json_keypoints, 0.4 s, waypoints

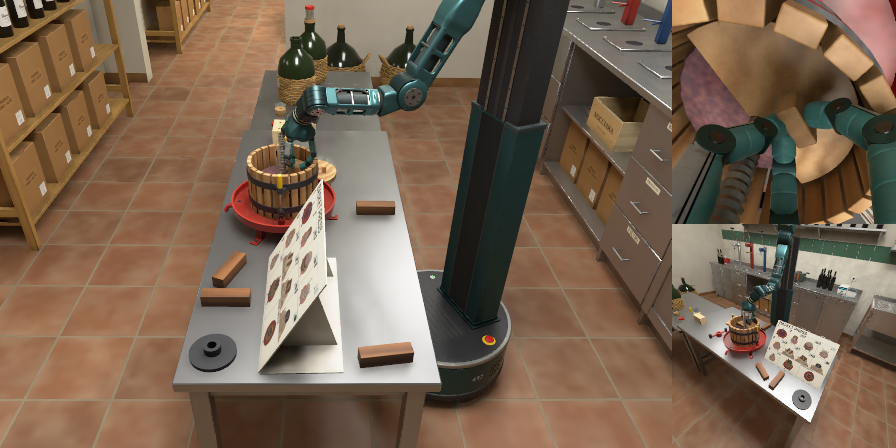R 540 -134 194, 13 -5 -99, -11 99 -6, 8, tips 0 -5 152, 21 12 152, -6 4 152. Base. Camera 1026 1249 982, -34 -75 -57, -92 40 2
{"arm": {"points": [524.3, -128.8, 312.8, 542.0, -148.4, 194.9, 538.7, -120.5, 193.2], "thumb": [0.0, -5.2, 152.4], "index": [21.3, 12.3, 152.0], "middle": [-6.4, 3.7, 151.7]}, "base": [0.0, 0.0, 0.000]}

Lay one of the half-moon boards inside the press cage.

{"arm": {"points": [523.9, -127.9, 311.0, 539.2, -147.8, 192.7, 535.9, -119.2, 191.0], "thumb": [0.0, -6.5, 152.6], "index": [22.5, 12.4, 152.2], "middle": [-7.5, 3.8, 151.8]}, "base": [-0.1, 0.0, 0.000]}
